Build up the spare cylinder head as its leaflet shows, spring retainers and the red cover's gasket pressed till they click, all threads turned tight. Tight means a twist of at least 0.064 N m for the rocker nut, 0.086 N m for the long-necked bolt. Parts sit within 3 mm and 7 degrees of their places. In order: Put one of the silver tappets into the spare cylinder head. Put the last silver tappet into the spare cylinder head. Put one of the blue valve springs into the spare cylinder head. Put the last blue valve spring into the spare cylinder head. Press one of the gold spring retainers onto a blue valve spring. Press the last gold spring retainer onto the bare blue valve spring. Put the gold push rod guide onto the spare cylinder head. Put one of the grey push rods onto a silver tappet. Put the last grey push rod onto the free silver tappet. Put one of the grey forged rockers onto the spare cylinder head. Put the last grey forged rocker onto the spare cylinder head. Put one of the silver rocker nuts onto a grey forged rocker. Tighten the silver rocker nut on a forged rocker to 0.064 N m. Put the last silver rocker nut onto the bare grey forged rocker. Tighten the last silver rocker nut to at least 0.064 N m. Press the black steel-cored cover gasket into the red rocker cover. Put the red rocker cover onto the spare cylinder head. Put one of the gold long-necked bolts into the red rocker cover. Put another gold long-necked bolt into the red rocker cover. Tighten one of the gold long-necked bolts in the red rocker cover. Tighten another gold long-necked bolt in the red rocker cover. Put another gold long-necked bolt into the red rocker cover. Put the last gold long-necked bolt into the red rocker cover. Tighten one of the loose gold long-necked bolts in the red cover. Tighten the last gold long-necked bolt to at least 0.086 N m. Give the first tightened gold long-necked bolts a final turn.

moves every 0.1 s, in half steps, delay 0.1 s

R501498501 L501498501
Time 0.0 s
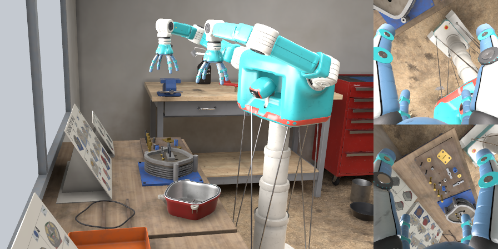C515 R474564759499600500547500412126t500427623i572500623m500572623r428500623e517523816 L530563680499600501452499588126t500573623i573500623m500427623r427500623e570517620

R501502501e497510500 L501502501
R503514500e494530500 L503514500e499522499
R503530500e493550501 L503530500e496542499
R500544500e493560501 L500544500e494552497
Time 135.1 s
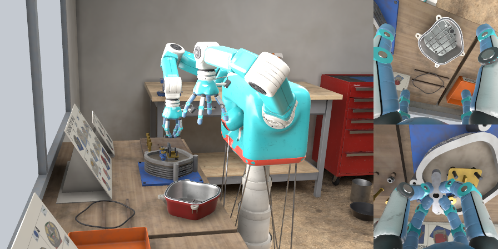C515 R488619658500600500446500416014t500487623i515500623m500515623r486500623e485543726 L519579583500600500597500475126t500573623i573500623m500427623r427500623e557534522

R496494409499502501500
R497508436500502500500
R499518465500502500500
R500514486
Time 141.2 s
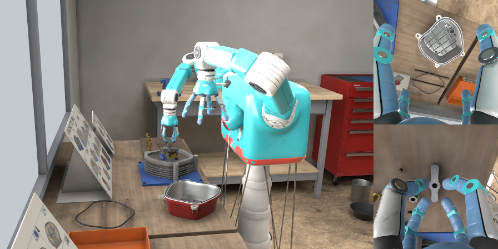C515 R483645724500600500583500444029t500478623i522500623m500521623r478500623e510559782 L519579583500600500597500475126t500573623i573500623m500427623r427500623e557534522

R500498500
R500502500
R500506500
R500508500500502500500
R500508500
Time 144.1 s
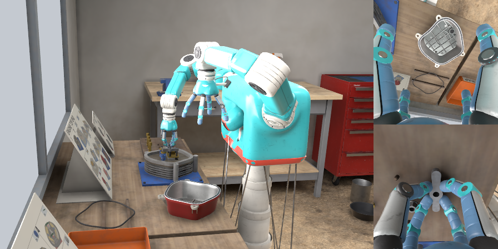C515 R482651723500600500583500444016t500486623i515500623m500515623r486500623e507561780 L519579583500600500597500475126t500573623i573500623m500427623r427500623e557534522

R501490499500502500500i485500492m500486493
R501472496500508500500
R502458484500518500500
R503462463500528500500
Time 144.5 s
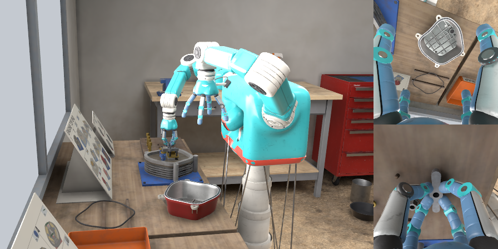C515 R482647723500600500580500440014t500487623i514500623m500515622r487500623e508559780 L519579583500600500597500475126t500573623i573500623m500427623r427500623e557534522

R502470448501534501500
R504474441501536501500
R504474441500536500500
R504474441500536500500
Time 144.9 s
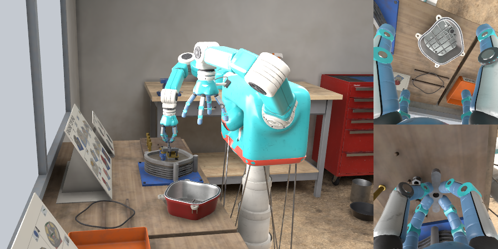C515 R483641711500600500562500422014t500487623i514500623m500515622r487500623e501558773 L519579583500600500597500475126t500573623i573500623m500427623r427500623e557534522

R504474441500538500500
R504474441500538500500e467488449
R504474441500536500500
R504474441499536501500
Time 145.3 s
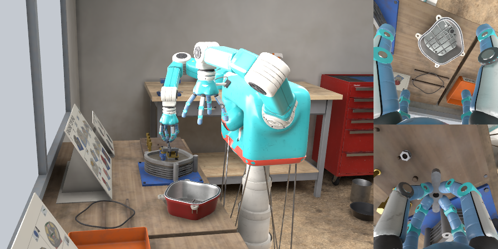C515 R483636698500600500538500407014t500487623i514500623m500515622r487500623e493556763 L519579583500600500597500475126t500573623i573500623m500427623r427500623e557534522

R504474441500538500500
R504474441500538500500
R504474441501536501500
R504474441501536501500
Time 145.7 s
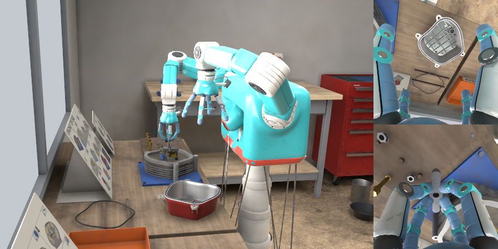C515 R484631684500600500510500401014t500487623i514500623m500515622r487500623e488554751 L519579583500600500597500475126t500573623i573500623m500427623r427500623e557534522

R504474441500536500500
R504474441500536500500
R504474441499538501500e490482440
R505474439499538501500
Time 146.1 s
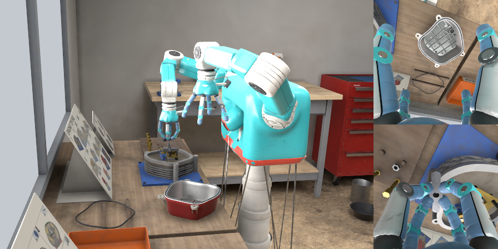C515 R484626671500600500482500402014t500487623i514500623m500515622r487500623e485551739 L519579583500600500597500475126t500573623i573500623m500427623r427500623e557534522

R504474441500536500500
R504474441500536500500
R505480448500534500500
R503498463500530503500
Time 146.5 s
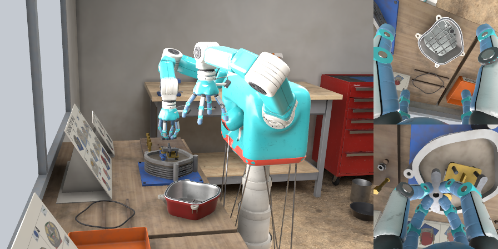C515 R485620658500600500456500410014t500487623i514500623m500515622r487500623e483549726 L519579583500600500597500475126t500573623i573500623m500427623r427500623e557534522

R502508479499522501500
R503506492500510500500 L501498501
R501500499
R501498501500500500500
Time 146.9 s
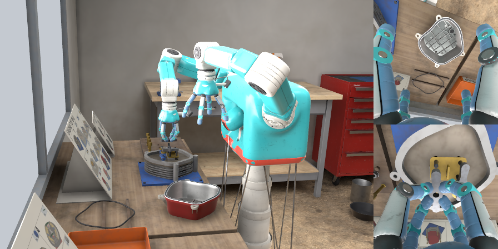C515 R485622654500600500444500417014t500487623i514500623m500515622r487500623e483549723 L519579583500600500597500475126t500573623i573500623m500427623r427500623e557534522

R501496501
hold
hold
R501500501499500499500
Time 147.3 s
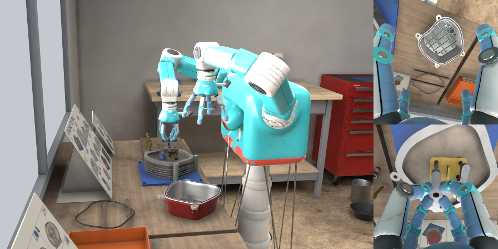C515 R485622654500600500444500417014t500487623i514500623m500515622r487500623e483549723 L519579583500600500597500475126t500573623i573500623m500427623r427500623e557534522

R501504501497502497500
R501508501
R501508501
R503508500
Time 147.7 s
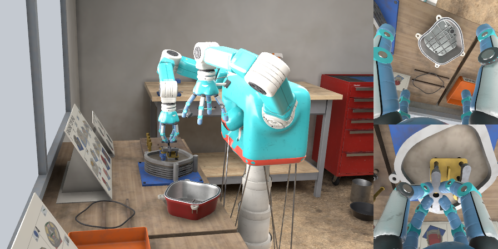C515 R485624654501600499443500418014t500487623i514500623m500515622r487500623e483551724 L519579583500600500597500475126t500573623i573500623m500427623r427500623e557534522

R501506499
R501506499
R503506500
R503508500
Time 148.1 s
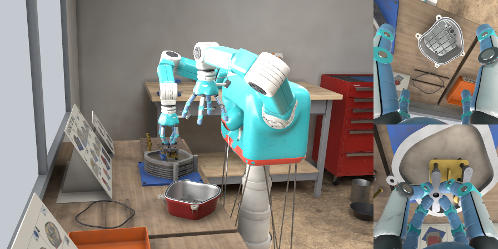C515 R485626654501600499443499418014t500487623i514500623m500515622r487500623e482552724 L519579583500600500597500475126t500573623i573500623m500427623r427500623e557534522

R503508500
R503506500
R503506500
R503504500
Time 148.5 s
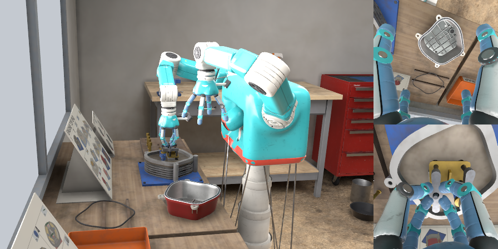C515 R485628654501600499443500418014t500487623i514500623m500515622r486500623e482553723 L519579583500600500597500475126t500573623i573500623m500427623r427500623e557534522

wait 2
Rt500508496i488500494m500489495r512500494
Rt500504498i495500498m500495498r505500498
Rt500499500i501500500m500501500r499500500
Rt500498500i502500500m500502500r498500500
Rt500497500i503500500m500503500r497500500
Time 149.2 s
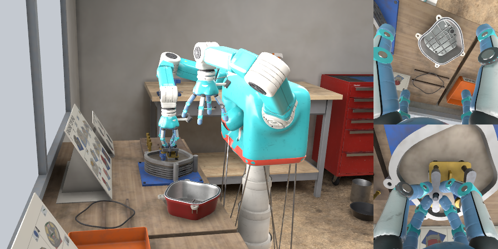C515 R485628654501600499443499418018t500485623i516500623m500516623r485500623e482553723 L519579583500600500597500475126t500573623i573500623m500427623r427500623e557534522

Rt500497500i503500500m500503500r497500500
R500498500
Rm500501500e501494499
Rt500499500r499500500
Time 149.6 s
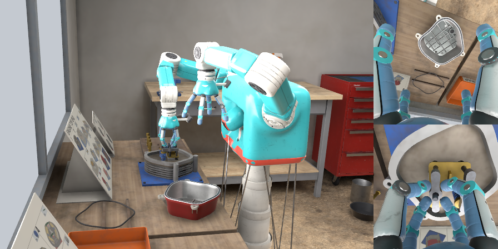C515 R485628654501600499443500418023t500482623i519500623m500519623r482500623e482553723 L519579583500600500597500475126t500573623i573500623m500427623r427500623e557534522

R503480500500496500500t500499500r499500500
R501460501500492500500t500499500i501500500r499500500
R500454508500482500500m500501500
R497460517500472500500
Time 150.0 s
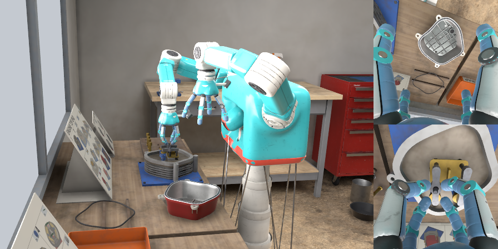C515 R485622655501600499450499414025t500481623i519500623m500519623r481500623e483550725 L519579583500600500597500475126t500573623i573500623m500427623r427500623e557534522

R495480532500466500500
R492502547500464500500
R492516555500464500500
R492520561500466500500
